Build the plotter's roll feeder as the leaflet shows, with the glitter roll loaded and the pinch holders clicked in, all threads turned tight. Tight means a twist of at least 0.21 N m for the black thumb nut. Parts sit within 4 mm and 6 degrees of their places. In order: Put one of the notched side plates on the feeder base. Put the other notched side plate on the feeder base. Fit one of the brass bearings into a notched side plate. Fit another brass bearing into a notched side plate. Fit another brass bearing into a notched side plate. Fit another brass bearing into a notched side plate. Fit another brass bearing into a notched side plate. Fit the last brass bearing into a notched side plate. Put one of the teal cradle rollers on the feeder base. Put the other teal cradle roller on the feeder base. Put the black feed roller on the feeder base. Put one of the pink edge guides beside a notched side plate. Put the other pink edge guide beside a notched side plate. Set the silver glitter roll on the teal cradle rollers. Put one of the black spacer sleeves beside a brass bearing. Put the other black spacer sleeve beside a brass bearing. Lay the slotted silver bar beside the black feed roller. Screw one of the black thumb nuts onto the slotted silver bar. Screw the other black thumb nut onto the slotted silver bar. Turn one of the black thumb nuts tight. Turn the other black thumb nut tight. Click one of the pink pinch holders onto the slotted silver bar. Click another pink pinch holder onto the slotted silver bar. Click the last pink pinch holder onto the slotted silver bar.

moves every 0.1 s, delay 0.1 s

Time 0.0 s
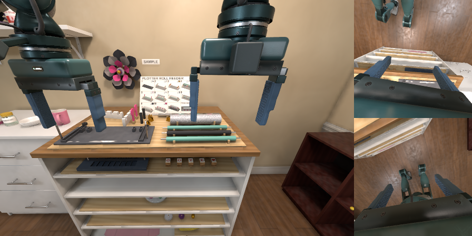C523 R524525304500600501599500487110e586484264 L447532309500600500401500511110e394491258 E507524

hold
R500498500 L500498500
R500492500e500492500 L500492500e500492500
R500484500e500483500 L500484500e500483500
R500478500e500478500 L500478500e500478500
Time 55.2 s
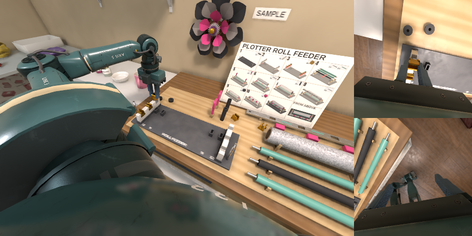C545 R612565216500600500535500406110e602523142 L474590375499600500587501451024e413540331 E550545

L500512501
L500511501
L500507501
L500503500500500499500
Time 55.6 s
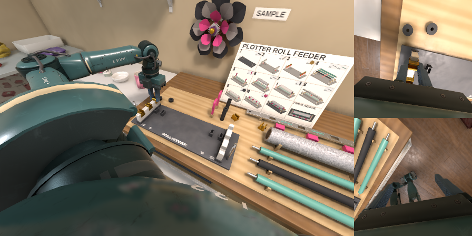C545 R612565216500600500535500406110e602523142 L474594375499600501587501451024e413540331 E550545

hold
hold
hold
hold
L500502501500500500510
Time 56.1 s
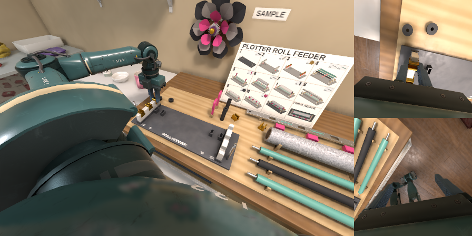C545 R612565216500600500535500406110e602523143 L474595375500600501587500451024e413540331 E550545

L500502501500500500508
hold
hold
hold
hold
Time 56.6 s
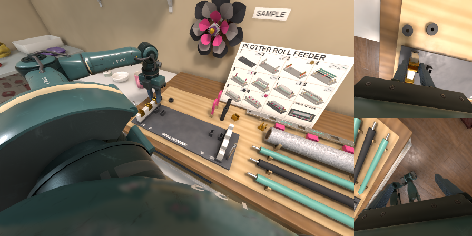C545 R612565216500600500535500406110e602523142 L474595376500600501587500451032e413540331 E550545

L500489499
L500478499
L500473500
L500475500
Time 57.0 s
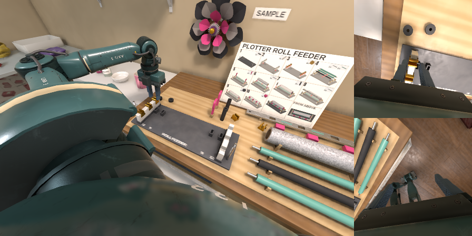C545 R612565216500600500535500406110e602523142 L474589375500600501587500451032e413539331 E550545

L500485500
L500495500
hold
hold
B500500502
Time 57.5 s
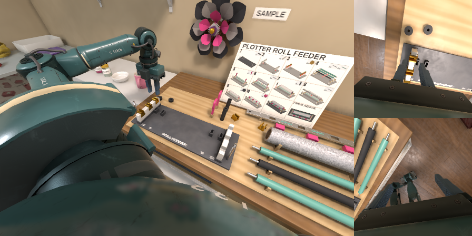C545 R612565216500600500535500406110e602523142 L474584375500600501587500451032e413539331 E550545

B500500509
B500501520
B500502531
B500503541
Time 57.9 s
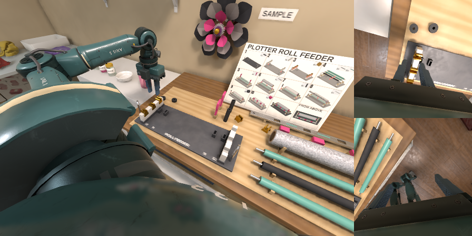C545 R612565216500600500535500406110e601523141 L474584375500600501587501451032e415539332 E550545

B500504551
B500505559
B500505565
B501505571
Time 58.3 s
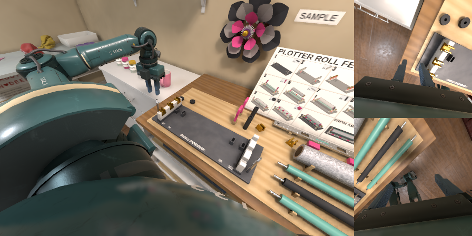C545 R612565216500600500535500406110e600523140 L474584375500600501587500451032e416539333 E550545

B501505576
B500505579
B500506581
B500506580
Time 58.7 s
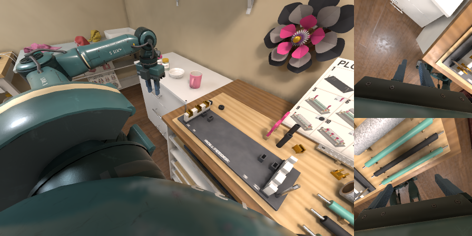C545 R612565216500600500535500406110e600523139 L474584375500600501587500451032e417539334 E550545

B500506580
B500505578
B500505573
B500505567
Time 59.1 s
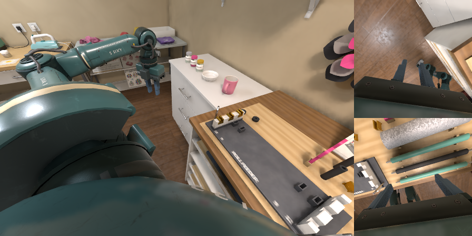C545 R612565216500600500535500406110e600523139 L474584375500600501587500451032e416539333 E550545

B500504561
B501503554
B501503544
B500503534
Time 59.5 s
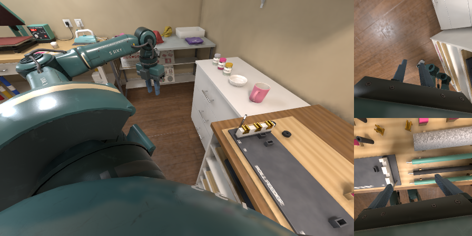C545 R612565216500600500535500406110e601523141 L474584375500600501587500451032e415539333 E550545

B500502524
B500501514
hold
hold
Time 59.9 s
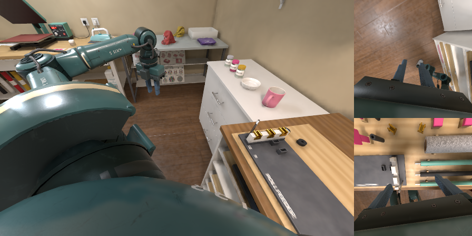C545 R612565216500600500535500406110e602523142 L474584375500600501587500451032e413539331 E550545

hold
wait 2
E495500
E479500
E453500
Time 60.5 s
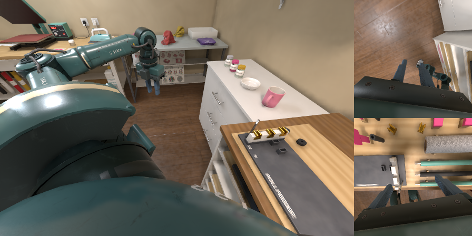C545 R612565217500600500536500407110e603523143 L472584375500600501588500452032e412539331 E549545

E422500
E393500
E368500
E350500
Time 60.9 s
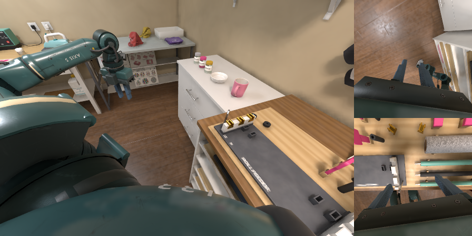C545 R612565247500600500559500419110e622523173 L435584362500600501597500477032e389539304 E534545

E338500
E335500
E340500
E353500
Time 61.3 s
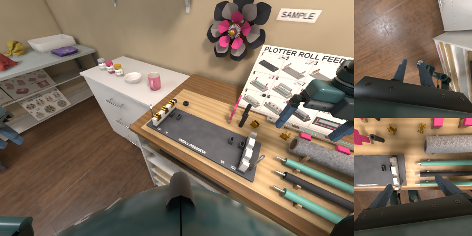C545 R570565318500600500598500482110e628523271 L363584281499600500587500550032e369539206 E491545

E373500
E399500
E430500
hold
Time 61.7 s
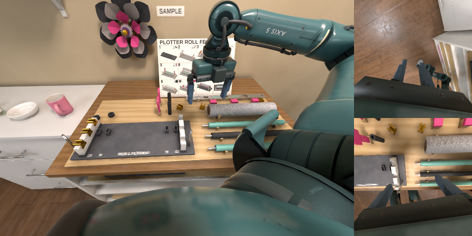C545 R521565340500600500595500530110e594523326 L355584209499600500553500585032e396539146 E463545

hold
hold
hold
hold
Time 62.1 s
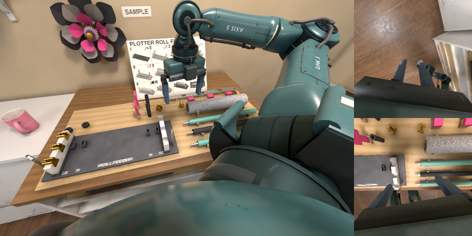C545 R506565341500600500590500543110e580523338 L359584190499600500541500591032e408539133 E455545

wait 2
R504500503500505500460 L504495504
R510500508500511500460 L508488509
R519500516500521500460 L515478518
R526500522500530500460 L523469526
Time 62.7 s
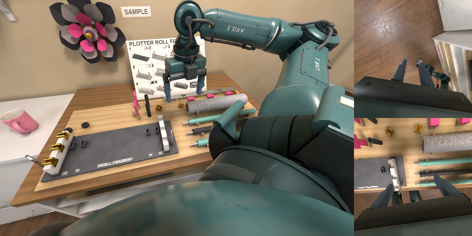C545 R508565343500600500593500536099e581525337 L361582191499600500541500591032e408539134 E455545

R533500528500539500460 L531465534
R539500532500545499460 L536466539
R541500534500547499461 L538475541
R541500534500547499500 L537484541
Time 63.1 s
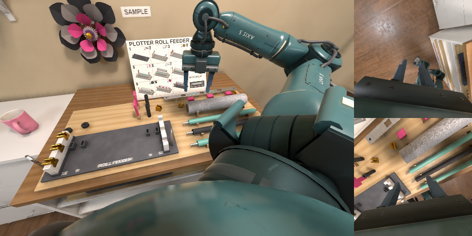C545 R523565356500600500597500474059e590538332 L375566207499600500541501591032e399536142 E455545

R539501532500545499500 L531493535
R537501531500543499500 L525498528
R538500531501544499500e508501493 L519500521
R540499533501546499500e508497493 L513501514
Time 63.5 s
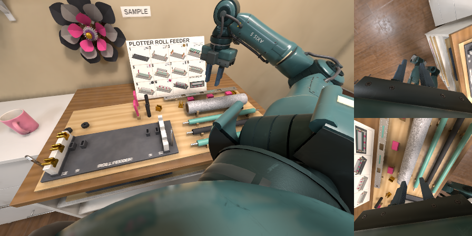C545 R538565368499600499566500425033e593543329 L386563220499600500541501591032e393534149 E455545

R541504534500547499500 L507501507500500499500
R541510535500547499500 L502500503
R541520535500547499500
R540530534501547499500 L500500500
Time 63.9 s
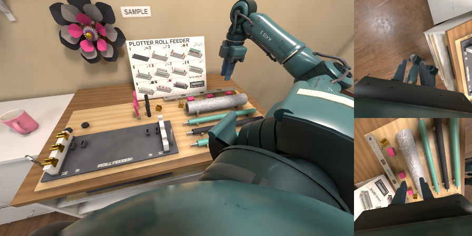C545 R555567382499600498504498400033e595542326 L390564224500600500541500591032e391533153 E455545

R541537534501548499500
R541540535501548499500
R538540533501544500500
R532538529501538500500
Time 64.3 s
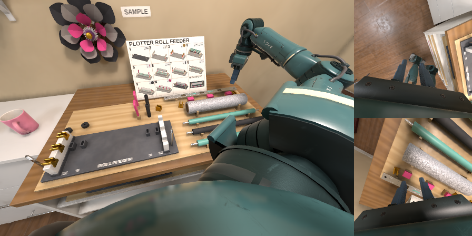C545 R572581396498600498438498422033e595541327 L390564224500600500541500591032e391533153 E455545

R524530521501528499500
R515519514501518499500
R507510508501509500500
R502504504501503500500
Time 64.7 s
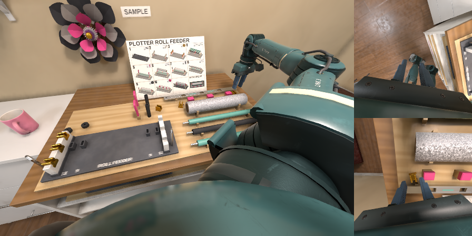C545 R583594405498600499411498455033e591539331 L390564224500600500541500591032e391533153 E455545

hold
hold
hold
hold
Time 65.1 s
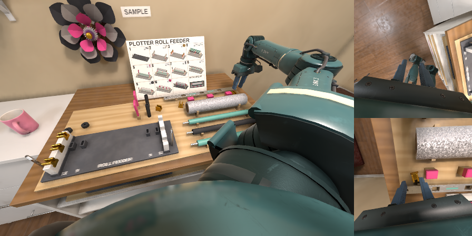C545 R584595406498600500409498458033e590539332 L390564224500600500541500591032e391533153 E455545

hold
R496502500501500499500
R493506499
R495513499501499499500
R498518499
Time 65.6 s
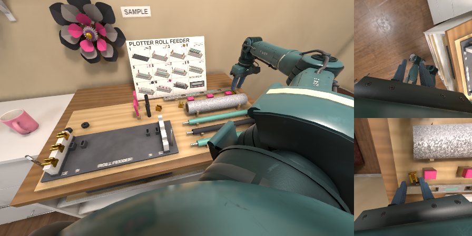C545 R582597406499600501409499458033e591539331 L390564224500600500541500591032e391533153 E455545

R500516500
R500511500
R500506500
hold
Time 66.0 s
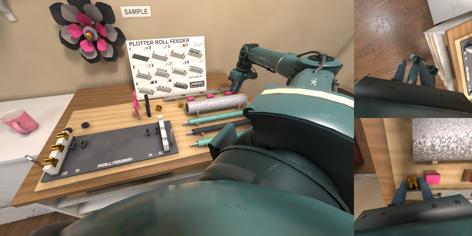C545 R582603406499600501410500457033e591540331 L390564224500600500541500591032e391533153 E455545

hold
R500500500500500500466
hold
hold
hold
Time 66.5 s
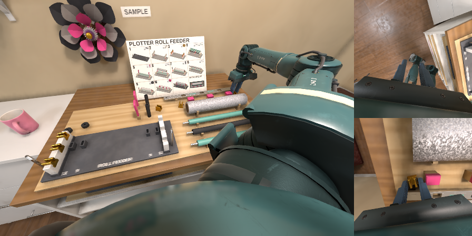C545 R582603406499600501410500457023e591540331 L390564224500600500541500591032e391533153 E455545

hold
hold
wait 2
R500494500
R500486500
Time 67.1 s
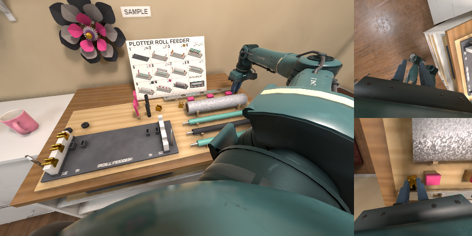C545 R582603406499600501410500457018e591540331 L390564224500600500541500591032e391533153 E455545

R500474500
R499463499
R496457497500499500500
R491456492499497499500
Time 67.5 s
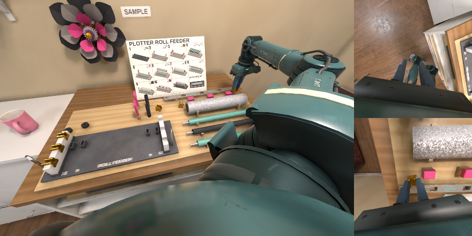C545 R582593406499600501410500457018e591539331 L390564224500600500541500591032e391533153 E455545

R483458483499493499500
R473461474500488500500e507507493 Le499500500
R464470466500484500500e509510490
R457482460499482500500e508511490
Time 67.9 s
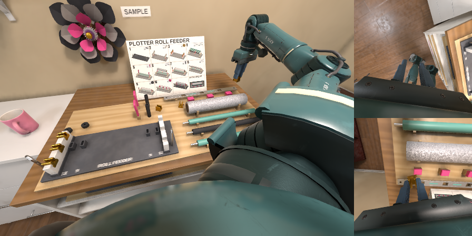C545 R575575399500600501414501448018e594540328 L390563224500600500541500591032e391533153 E455545

R454492456499481500500e508510490
R453498455499480501500e506508492
R453500455498480501500e503504496
R453501455498480500500e500501500
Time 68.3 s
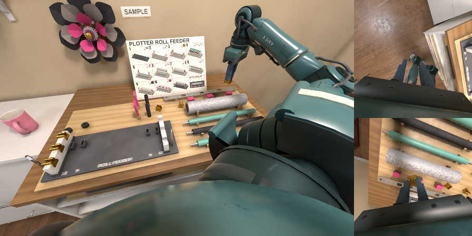C545 R556570382500600502432502427018e597544324 L390564224500600500541500591032e391533153 E455545

R453502455499480500500
R453501455499480501500
R453501455498480501500
R453501455498480501500
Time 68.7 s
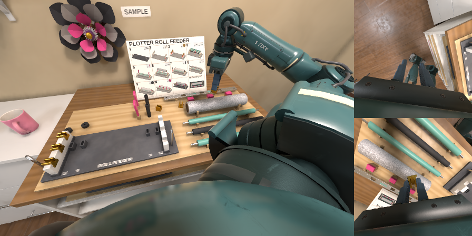C545 R537570363500600502455502411018e596544325 L390564224500600500541500591032e391533153 E455545

R452501454499480500500
R453500455499480500500
R452501454498480501500
R453501455498480501500e464470524
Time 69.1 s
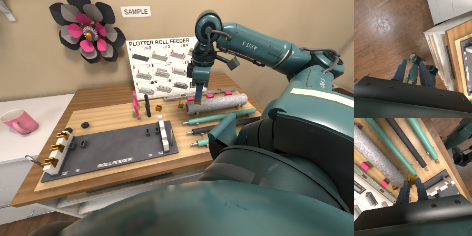C545 R518570344500600502483502401018e589536333 L390564224500600500541500591032e391533153 E455545

R454501455499480500500e457468525
R456500457499481500500e452468522
R462502462498484500500e455473517
R471503471498488501500
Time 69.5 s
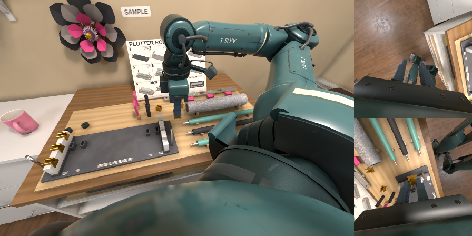C545 R499570326500600502512502401018e571523343 L390564224500600500541500591032e391533153 E455545

R482509482499493501500
R491518490499496500500
R496527496
R499531498
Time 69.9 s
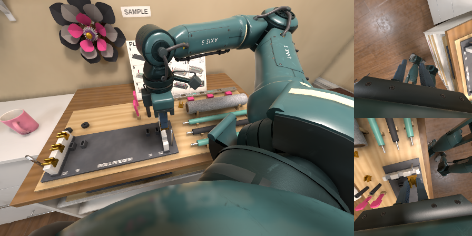C545 R490574317500600501524501403018e559519346 L390564224500600500541500591032e391533153 E455545

R500526499
R500516500
R500508500
hold
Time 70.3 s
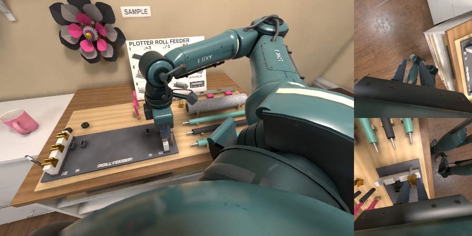C545 R490584317500600501524501403018e558523348 L390564224500600500541500591032e391533153 E455545

hold
hold
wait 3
R500502501500500501500
R500505501
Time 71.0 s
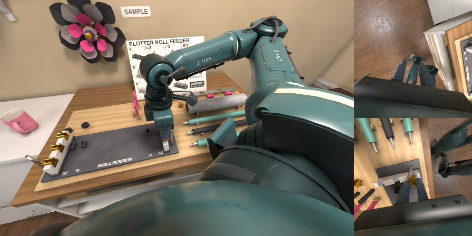C545 R490585317500600501524501403018e558523348 L390564224500600500541500591032e391533153 E455545

R500507501
R500508500
R500510500
R500512500
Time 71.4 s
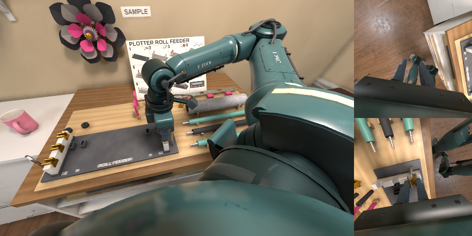C545 R490589317499600501524501403018e558525348 L390564224500600500541500591032e391533153 E455545

R500511500
R500507500
R500503500
hold
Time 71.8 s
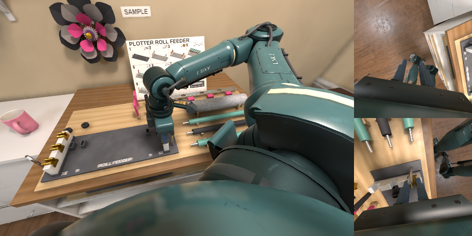C545 R490592317499600501524501403018e558526348 L390564224500600500541500591032e391533153 E455545

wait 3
R500501500500501500510
R500501500500500500509
R500500500500500500500
hold
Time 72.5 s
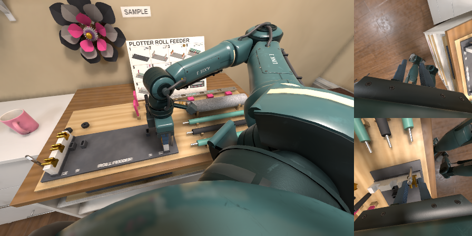C545 R490592317499600501524501403027e558526348 L390564224500600500541500591032e391533153 E455545

hold
hold
R500494500e501494499
R500485500
R501472502
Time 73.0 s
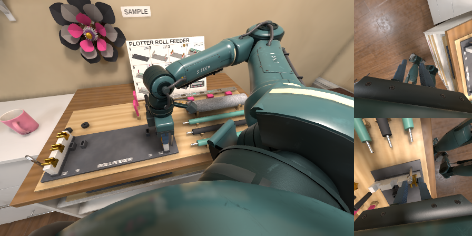C545 R490591317499600500524501403027e558526348 L390564224500600500541500591032e391533153 E455545

R502463507500501500500
R504463519500503500500
R508469532500505500511
R511482547500508500500
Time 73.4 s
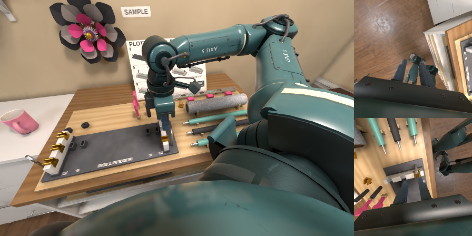C545 R491576323499600501521501402027e562522346 L390564224500600500541500591032e391533153 E455545

R514494557500510499500
R516508562500511499500
R517519564500511499500e514512495
R516531565501511500500e508510497
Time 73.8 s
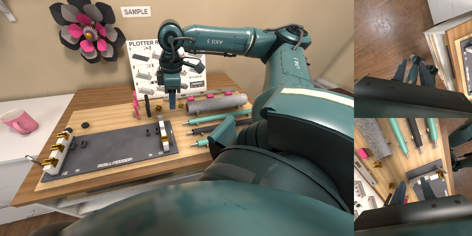C545 R498576350499600500504500400038e573528343 L390564224500600500541500591032e391533153 E455545

R516539564501510500500e504508499
R515542558501509499500
R513539550501508499500
R509530537501506500500
